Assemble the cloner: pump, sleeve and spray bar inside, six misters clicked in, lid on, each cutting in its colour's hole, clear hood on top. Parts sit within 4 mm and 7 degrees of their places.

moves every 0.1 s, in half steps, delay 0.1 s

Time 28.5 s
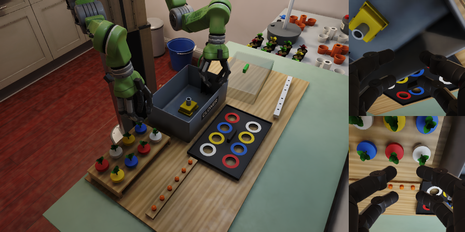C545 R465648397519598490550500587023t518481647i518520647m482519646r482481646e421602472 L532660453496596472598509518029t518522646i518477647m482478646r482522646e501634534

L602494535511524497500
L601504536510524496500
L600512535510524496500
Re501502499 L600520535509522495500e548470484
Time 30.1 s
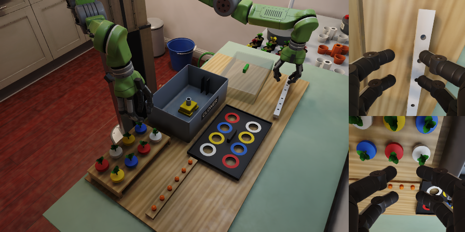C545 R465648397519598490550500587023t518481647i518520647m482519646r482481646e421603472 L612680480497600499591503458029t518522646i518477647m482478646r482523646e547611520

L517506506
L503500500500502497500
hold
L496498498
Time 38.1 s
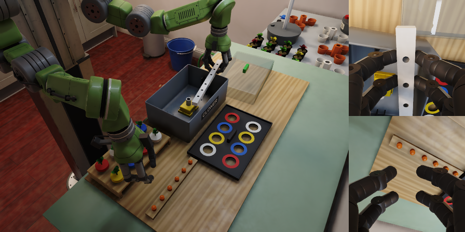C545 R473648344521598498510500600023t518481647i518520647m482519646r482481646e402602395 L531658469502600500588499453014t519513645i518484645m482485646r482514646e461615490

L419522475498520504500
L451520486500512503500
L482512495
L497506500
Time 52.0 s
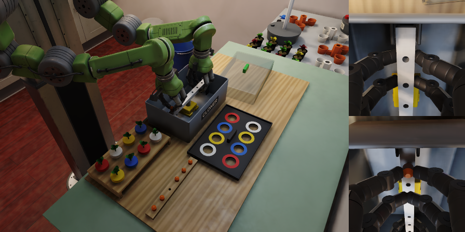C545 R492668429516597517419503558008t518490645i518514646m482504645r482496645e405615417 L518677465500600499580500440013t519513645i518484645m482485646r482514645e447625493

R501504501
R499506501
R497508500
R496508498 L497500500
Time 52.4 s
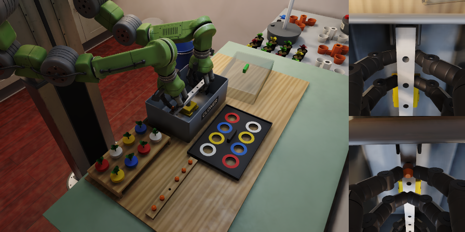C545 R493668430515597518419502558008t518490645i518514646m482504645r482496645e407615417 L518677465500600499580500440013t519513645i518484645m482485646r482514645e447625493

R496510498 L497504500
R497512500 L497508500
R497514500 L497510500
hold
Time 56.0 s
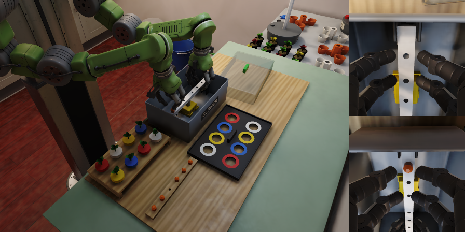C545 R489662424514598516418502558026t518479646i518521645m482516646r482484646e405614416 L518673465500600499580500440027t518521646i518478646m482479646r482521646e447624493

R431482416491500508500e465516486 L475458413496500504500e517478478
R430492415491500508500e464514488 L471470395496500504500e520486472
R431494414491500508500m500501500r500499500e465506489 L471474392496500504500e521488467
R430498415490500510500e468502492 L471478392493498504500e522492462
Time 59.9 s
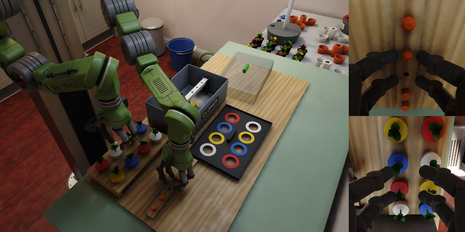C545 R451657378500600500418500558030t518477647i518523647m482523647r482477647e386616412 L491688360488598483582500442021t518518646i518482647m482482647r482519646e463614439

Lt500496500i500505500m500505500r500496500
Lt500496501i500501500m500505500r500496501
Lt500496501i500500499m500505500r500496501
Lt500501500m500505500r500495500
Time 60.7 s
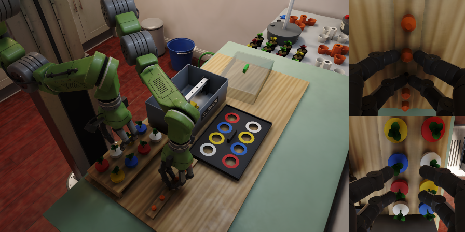C545 R451657378500600500418500558030t518477647i518523647m482523647r482477647e386616412 L491688360488598483582500443015t518515647i518484646m482494647r482509647e463614439

Lt500494498i500507498m500507496r500493496
hold
hold
L500482506t500497499i500504499m500505498r500495498
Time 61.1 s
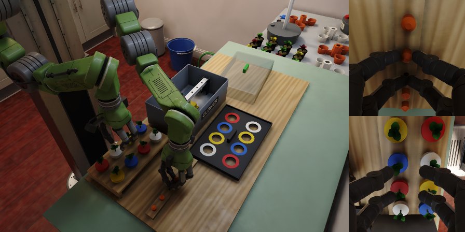C545 R451657378500600500418500558030t518477647i518523647m482523647r482477647e386616412 L491688360488598483582500442012t518513646i518485646m482495646r482507646e463614439

L501454510i500503499
L506432530
L514426561
L519430584i500504499
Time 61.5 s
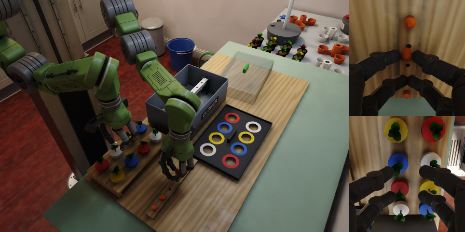C545 R451657378500600500418500558030t518477647i518523647m482523647r482477647e386616412 L491680363488598483582500442012t518513646i518485646m482495646r482507646e463615442

L523434594
R510500516 L525436598
R527502537 L525438598i500505498
R547504561 L525444598i500506498m500506497r500494497
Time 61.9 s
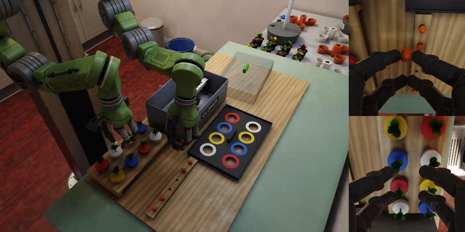C545 R452657379500600500418500558030t518477647i518523647m482523647r482477647e386616412 L496666381489598482582499443012t518513646i518485646m482495646r482507646e461619456

R562504579 L527454601
R569504589 L529468608
R570504591 L530482612t500496499
R570504594e555498511 L530494615
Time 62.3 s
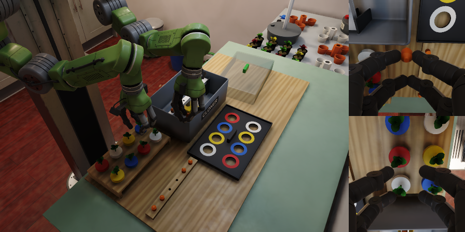C545 R466658396499600500418500558030t518477647i518523647m482523647r482477647e393618413 L502656404488598482582499443012t518513646i518485646m482495646r482507646e460619468

R570504594e556490515 L528506614e492494532
R570506591 L527512612e485502551
R569512589 L526518614e483502549
R566520586 L527516615e481496546
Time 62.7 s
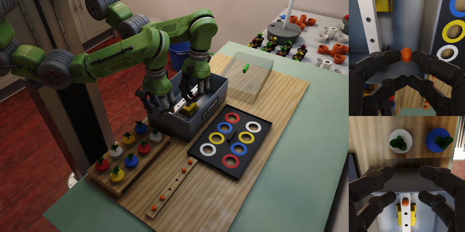C545 R479659413499600499418500558030t518477647i518523647m482523647r482477647e405617416 L508657425488598482582500443011t518513646i518485646m482495646r482507646e457619480

R562538579 L527516612
R547556561 L527516612
R525568535 L527514612
R508560512 L523518602
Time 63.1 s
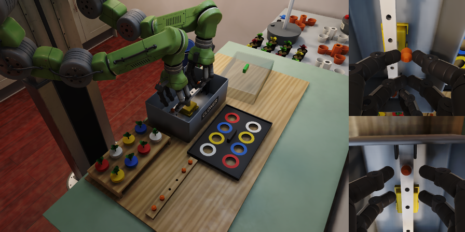C545 R492669430499600499418499558030t518477647i518523647m482523647r482477647e417620421 L515661451488598482582499443011t518513646i518485646m482495646r482507646e453619489

R500536500 L518524582
R497514497 L511524555
L505516526t500497499i500504499m500505498r500495498
L500510506i500503499
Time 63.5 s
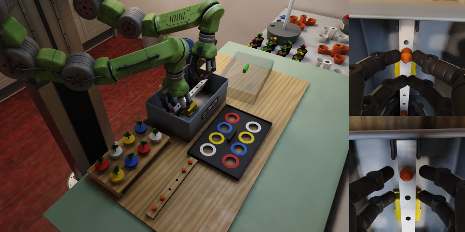C545 R493676431500600500418500558030t518477647i518523647m482523647r482477647e417624422 L518665466488598482582500442011t518513646i518485646m482495646r482507646e452619493

R496500498
hold
hold
hold
hold
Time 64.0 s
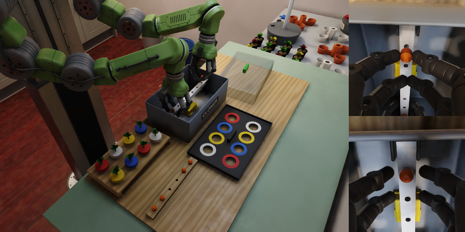C545 R493676431500600500418500558030t518477647i518523647m482523647r482477647e417624422 L519666466488598483582500442012t518513646i518485646m482495646r482507646e452619493

hold
R497498497 L494498497
R496498496
hold
hold
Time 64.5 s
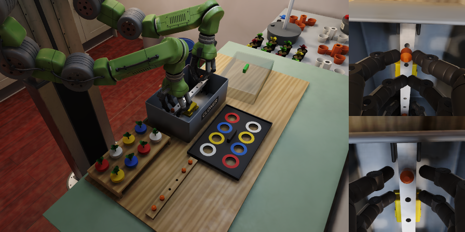C545 R493676430500600500418500558030t518477647i518523647m482523647r482477647e417624421 L518666466488598483582500442012t518513646i518485646m482495646r482507646e452619493

hold
R497500500t500503500i500497500m500497500r500503500 L499502499t500496498i500506498m500507497r500493497
R496502498t500505500i500494500m500495500r500505500 L499506499t500490496i500514494m500515493r500485493
R496502498t500505500m500495500r500505500 L499506499t500484492i500523489m500523486r500477487
R497502497t500505500i500494500m500494500r500505500 L496504498t500483492i500525488m500525485r500474486
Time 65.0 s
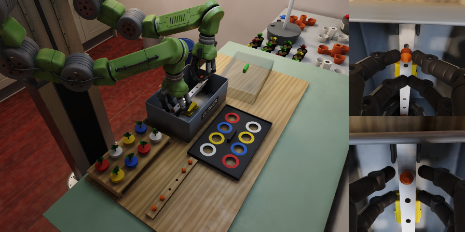C545 R493676430500600500418500558025t518480646i518520647m482520647r482479647e417624421 L518667466488598483582500443011t518512646i518485646m482496646r482507646e452620493

Rt500505500i500494500m500494500r500505500 Li500525488m500525485
Rt501500500i500499500m500497500r500505500 Lt500483492r500475486
Rt500508497i500487495m500488495r500512496
Rt500523488i500467481m500467481r500532482
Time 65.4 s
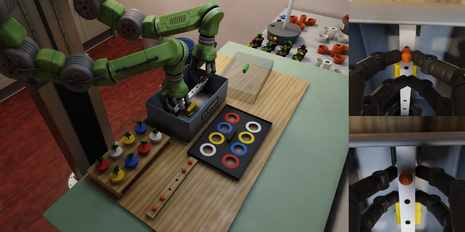C545 R493676430500600500418500558018t519483647i518517648m482517648r482483647e416624421 L518667466488598483582500442009t518511646i518486645m482496646r482506646e452620493

Rt500535478i500452465m500453465r500547465
Rt500537475i500451460m500451460r500549460
Ri500451461m500451461r500548461
Rt500535477r500548463 L499500499
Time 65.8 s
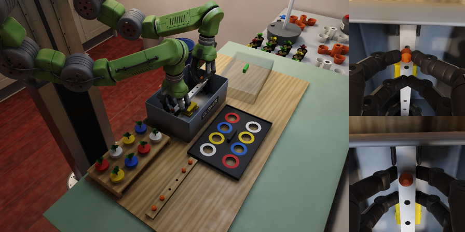C545 R493677430500600500418500558013t519486645i518515646m482515646r482486646e416624421 L518667466488598483582500442009t518511646i518486645m482496646r482506646e452620493

L499502499
L497506500
L497508500
R497500500 L497508500
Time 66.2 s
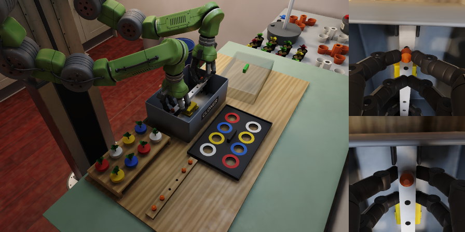C545 R493676430500600500418500558013t519486645i518515646m482515646r482486645e416624421 L518668466488598483582500442009t518511646i518486645m482496646r482506646e452621493

R497502500 L497508500
R497504500 L497508500t500487493i500519490m500528483r500471483
R497506500 L497508500t500483491i500524486m500533478r500466478
L497506500t500502503i500497504m500500501r500498501
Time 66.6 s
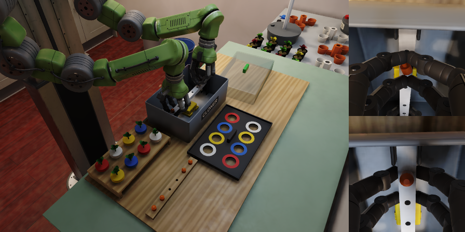C545 R493677430500600500418500558013t519486645i518515646m482515646r482486645e416625421 L518670466488598483582500442000t518505643i518495642m482496646r482506646e452622493

hold
Lt500500502i500499503
R499500499 L499500499t500498501i500502501
Li500503501
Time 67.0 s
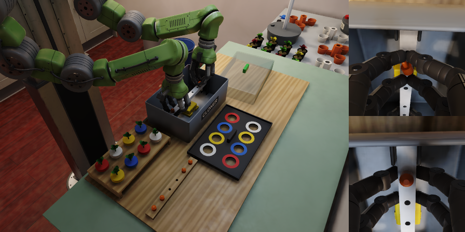C545 R493677430500600500418500558013t519486645i518515646m482515646r482486645e417625421 L518671466488598483582500443000t518506646i518492646m482494647r482507648e452622493

L499500499t500496498i500507497m500510495r500489495
L497500500t500486492i500522488m500524487r500475486
Lt500477486i500533478m500535476r500464476
R497500500t499532480i500454466m500454467r500544468 Lt500473482i500538472m500540469r500459469
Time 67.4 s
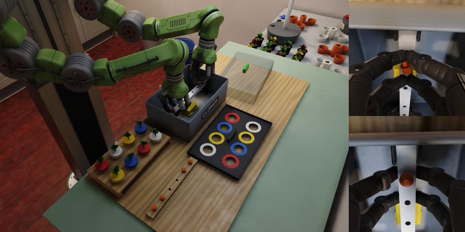C545 R493677430500600500418500558013t519486645i518515646m482515646r482486645e417624421 L519671466488598483582500443000t518505646i518494646m482495647r482506647e452622493

Rt500516493i500475489m500476489r500523489 Lt500465472i500547457m500548453r500451453
R496498501t501500500i500499500m500499500r500500501 Li500546458m500548454
Rt501499500i500501500m500501500r500499500 Lt501466473
R496500501t500499500i500501500m500501500r500499500 Lr500452454
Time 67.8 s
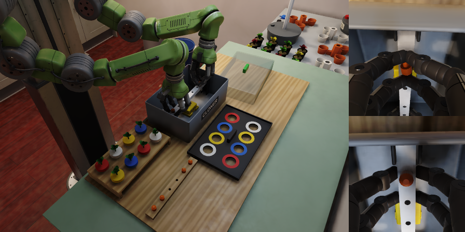C545 R493677430500600500418500558014t519485645i518515646m482515646r482485646e417624421 L519671466488598483582500442000t518503645i518494645m482496646r482505646e452622493

Rt500499499i500501499m500501499r500499499 Lt501469477i500543463m500545460r500454459
Rt500497499i500503499m500503499r500498499 Lt500474483i500538472m500540470r500460469
Rt500494500i500506500m500506500r500495500 Lt500479488i500531480m500533478r500467477
R497496500t499495501m500505501r500495501 Lt500481489i500528483m500530481r500469480
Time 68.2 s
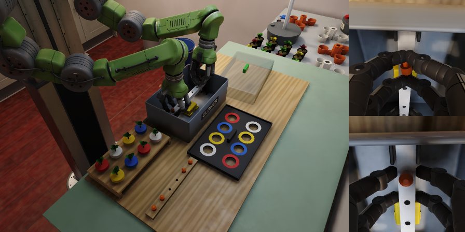C545 R492677430500600500418500558021t519482645i518518646m482518646r482482646e416625421 L518671466488598483582500442000t519503645i518494645m482496646r482505646e452622493

R499476501501500499500i500503501 L497496500t500477486i500533478m500535475r500464475
R503448506503498497500 L497492500t500473482i500537472m500540469r500460469
R519440532509492495500 L497488503t500470479i500541467m500543464r500456464
R541454563516484490500 L498482504t500467475i500544461m500547458r500453457
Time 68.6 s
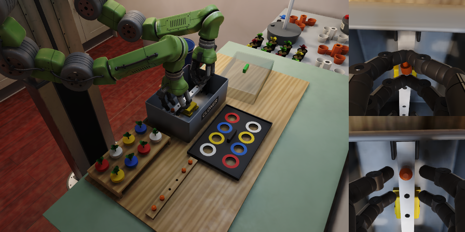C545 R493672431501600501418500557030t518477646i518523647m482523647r482478647e417623421 L519670466488598483582500442000t518504645i518494645m482496646r482505647e452622493

R556472585522480488500 L501468507t500467473i500545459m500547455r500453455
R562484591523478486500 L505452511t500472479i500539468m500541465r500458464
R563488592526476486500 L518454536t500479485i500532477m500534474r500465474
R561490593526476486500 L535466566t500485490i500524484m500526482r500473481
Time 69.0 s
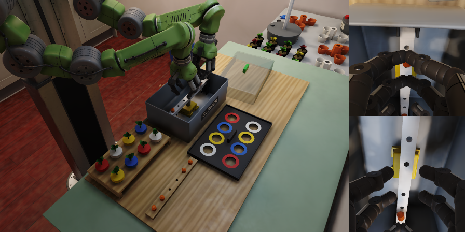C545 R504665447507599514411500546030t518477646i518523647m482523647r482477647e425620425 L519664468488598483582500443000t518503645i518494645m482496646r482505646e452618494

R557490586524480488500 L546480586t500492494i500515491m500517489r500482489
R551492576523482489500 L550486593t500498498i500505497m500508495r500492495
R533494552517488492500 L545488585t500502500i500498501m500502499r500499499
R515496524510494496500 L538490572m500502499
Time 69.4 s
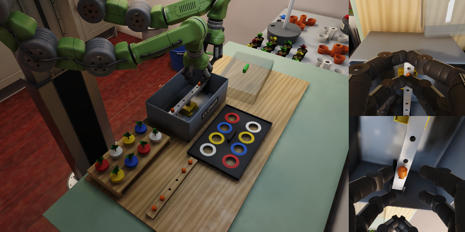C545 R517663465510594532405500532030t518477646i518523647m482523647r482477647e435615429 L529659484488598482582500442000t518506645i518494645m482494646r482505646e460612497

R503498506 L523494547m500502499
R497498500 L511494523t500505501i500496502m500496501r500503501
L501496507t500503502i500498502m500497501
Lt500502501i500500501r500502500
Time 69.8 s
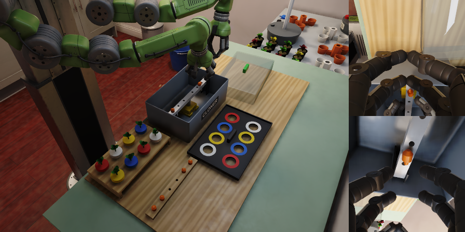C545 R519663469511593536404500529030t518477646i518523647m482523647r482477647e437614430 L535658495488598483582500442001t518508645i518492646m482493646r482507646e466609500

Li500503500m500501500r500499500
Lt500498500
Ri500498500m500499500r500501500 Lt500498500i500503500m500502500r500498500
R499506499500506500500i500497499m500497499r500503499 Lt500497500m500498500r500498500
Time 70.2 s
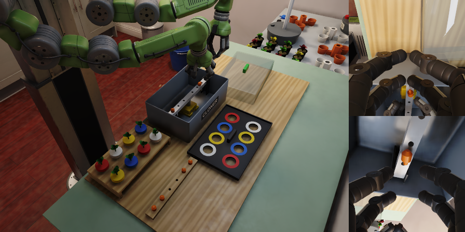C545 R519663469511593536404500529030t518477646i518523647m482523647r482477647e437614430 L535658495488598483582500442002t518510646i518492647m482492646r482508647e466609500

R499516499500514500500t500508498i500486496m500487496r500513496 Lt500497500r500498500
R496526498500516500500t500502501i500499500m500498500r500501500 Lt500497500i500502499r500498500
R496530498500514500500t500505499i500491498m500492498r500508498 Lt500486492i500523486m500522488r500479487
R497524500t500498501i500505502m500505502r500495502 Lt500473481i500541468m500541471r500462470
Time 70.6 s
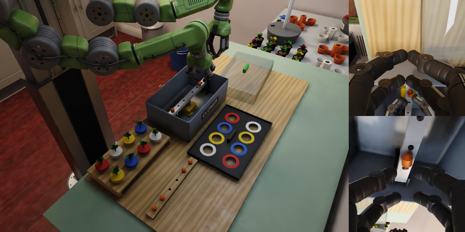C545 R519666469513593535407500536018t518481645i518515645m482515645r482485645e435616430 L535658495488598483582500442000t518507647i518493647m482490646r482506647e466609500

R497514500 Lt500473481i500541468m500540471r500463470
R497506500 Lt500481488i500532478m500531480r500471480
Lt500488492i500524485m500522487r500480487
Lt500495496i500514492m500513493r500489493
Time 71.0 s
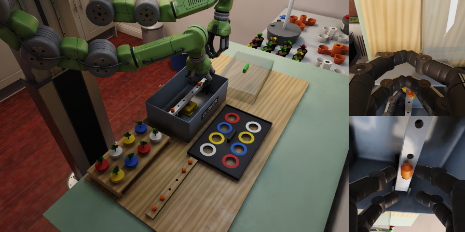C545 R519670469515593535408500539023t518480646i518519647m482519646r482481646e435617430 L535658495488598483582500442000t518505645i518495646m482494645r482503645e466609500

Lt500501500i500504499m500502499r500499499
Rt500501500i500498500m500499500r500501500 Lt500502500i500501500m500499500r500501500
Rt500504500i500494500m500495500r500505500
Rt500504500 Lm500501499
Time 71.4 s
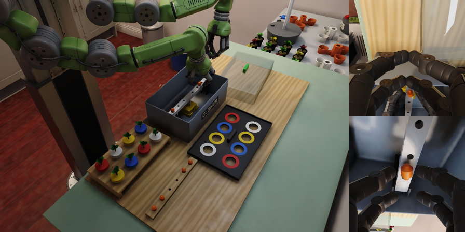C545 R519670469515593535408500539024t518480646i518520647m482520647r482480647e435618430 L535658495488598483582500442000t518508645i518496646m482493645r482506645e466609500

Rt500504500i500494500m500495500r500505500 Lt500498499i500504498m500504498r500497498
Rt500504500i500494500m500495500r500505500 Lt500483490i500524484m500524485r500476485
Rt500504500i500494500m500495500r500505500 Lt500472481i500537468m500537470r500463470
Rt500499500i500499499m500495500r500505500 Lt500479487i500529479m500528480r500472480
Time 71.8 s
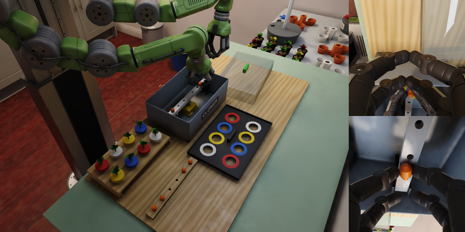C545 R519670469515593535408500539013t518484647i518513647m482514647r482486647e435618430 L535658495488598483582500442000t518508644i518497645m482494644r482505644e466609500

Rm500495500r500505500 Lt500487492i500519487m500519488r500481488
Rm500495500r500505500 Lt500494497i500510494m500510495r500490495
Rm500495500r500505500 Lt500501500i500501500m500500501r500501500
Rt500503499i500495498m500497498r500503498 Lt500504501i500497501m500497501r500503501
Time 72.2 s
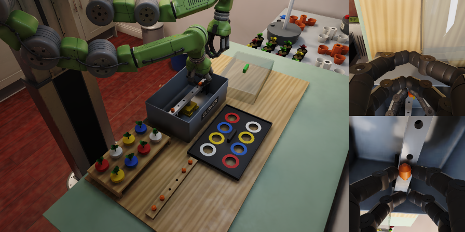C545 R519670469515593535408500539014t518483647i518513647m482508647r482492647e435618430 L535658495488598483582500442000t518508643i518497644m482494643r482505643e466609500

Rt500507497i500490496m500492495r500508495 Lm500497501
Rt500511496i500485494m500487493r500513493 Lt500500499i500501499m500501499r500499499
R496484490499506499500i500485494 Lt500483491i500523485m500523486r500477486
R495466477499512499500 Lt500470481i500539468m500539469r500461469
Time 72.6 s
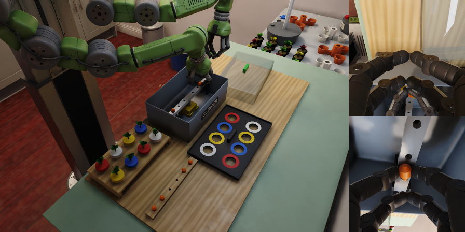C545 R519670469514593535408500539011t518485646i518512646m482506645r482494645e435618430 L535658495488598483582500442000t518511644i518495645m482492644r482507644e466609500

R494462453500520500500i500484493 Lt500472481i500537468m500538469r500462469
R492472430500530500500 Lt500479487i500530477m500530478r500470478
R489482416500538500500 Lt501486491i500523485m500522486r500478486
R488484412500540500500 Lt501492495i500514492m500514492r500487492
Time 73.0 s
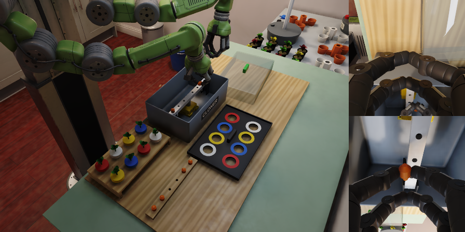C545 R519664460520593532415500552010t518485646i518511646m482506645r482494645e431620426 L535658495488598483582500442000t518507642i518497643m482495642r482504642e466609500

R488484415500540500500 Lt500499499i500505498m500505498r500496498
R489484416500540500500 Lt500505502i500496503m500496502r500505502
R489486416499540501500
R491488415499538501500
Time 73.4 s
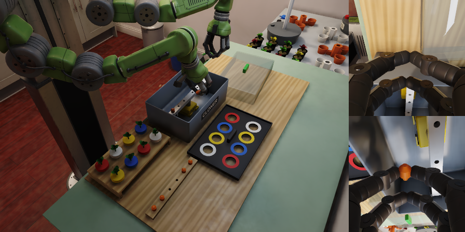C545 R517661441529592525433500575010t518485646i518511646m482506645r482494645e425624420 L535658495488598483582500442000t518510643i518496644m482493643r482506643e466609500

R492490414500538500500 Lt500490496i500513493m500513494r500487494
R489494413500540500500 Lt500475486i500533476m500533478r500467478
R489496413499540501500 Lt500468477i500541461m500541463r500459463
R491498415499540501500 Lt500476483i500533471m500534473r500466473
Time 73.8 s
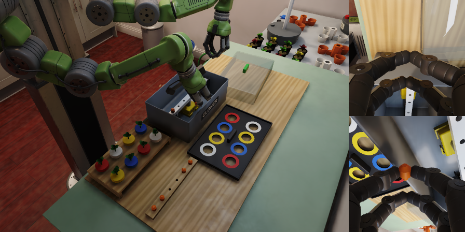C545 R516659423534593516457500590010t518485646i518511646m482506645r482494645e421626415 L535658495488598483582500442000t518508643i518498644m482494643r482505642e466609500

R489506416500540500500 Lt500483489i500526480m500526482r500474482
R491514415499540499500 Lt500489494i500518488m500517490r500483490
R489520413499540499500 Lt500496498i500509495m500509496r500492496
R491526415500540500500 Lt500503501i500500501m500499501r500501501
